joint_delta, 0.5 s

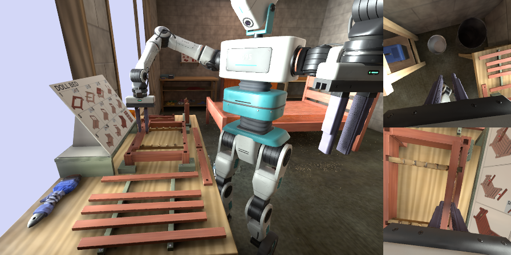R joints -55 135 25 98 -66 51 -19, 462 -350 96, 1 1 -100, 76 -65 0, 23. L joints 102 71 -88 104 -82 102 -101, 420 382 256, 0 0 -100, 71 -71 0, 28. Torso joints 397. Base. Camera 869 407 425, -66 -66 -36, -71 70 1

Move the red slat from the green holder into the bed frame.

R491509500488506507496477 L500500500499500500500500 B500500500
